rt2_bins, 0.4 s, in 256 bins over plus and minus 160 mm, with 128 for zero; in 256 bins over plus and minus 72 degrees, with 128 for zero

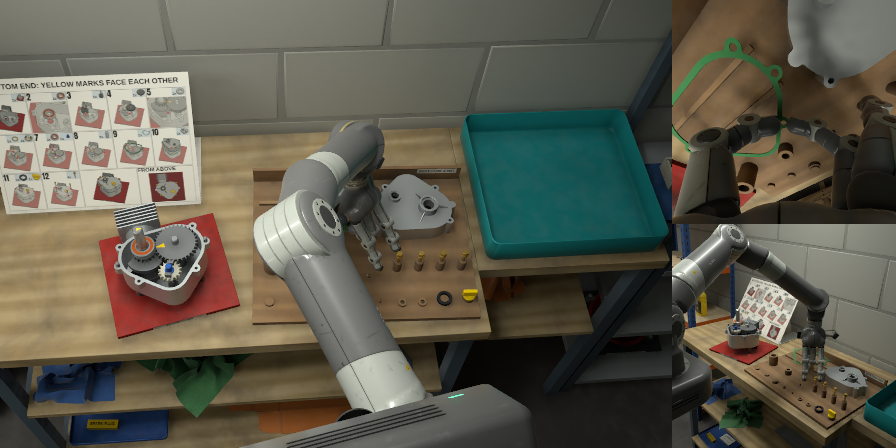R 692 -31 57, 0 0 -100, -79 -62 0, 7, tips 0 -17 158, 30 105 171, 0 14 160, -30 105 171. Base. Camera -160 240 1441, 52 -15 -84, -21 -98 4

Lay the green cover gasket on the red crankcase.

0 128 128 200 128 128 128 255 128 128 128 128 128 128 128 128 128 128 128 128 128 128 128
